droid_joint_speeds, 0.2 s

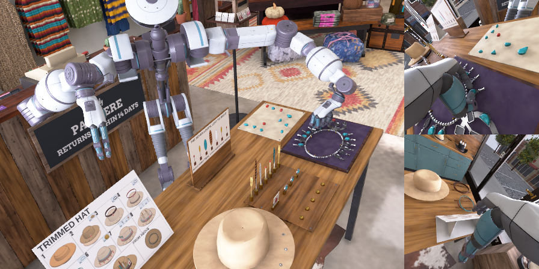R joints 96 59 -46 110 -115 94 -140, 720 -325 388, 0 0 -100, 100 0 0, 119, tips 21 -14 152, 30 130 154, 6 130 155. L joints 89 88 -91 74 134 -75 -109, 483 714 19, -2 0 -100, -16 99 0, 3, tips 24 -41 134, 27 -73 136, 9 -55 85. Torso joints 479. Base. Camera 1797 -196 1067, -81 17 -56, 27 96 -10

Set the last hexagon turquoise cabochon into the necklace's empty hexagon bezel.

[0.00, 0.00, 0.00, 0.00, 0.00, 0.00, 0.00, 0.00, 0.000, 0.000, 0.000, 0.000, 0.000, 0.000, 0.000, 0.000, 0.000, 0.03, 0.06, 0.06, 0.07, -0.04, -0.05, 0.07, 0.98, -0.001, -0.008, -0.001, 0.000, 0.000, 0.000, 0.000, 0.005, 0.018, 0.000, 0.000, 0.000, 0.00]
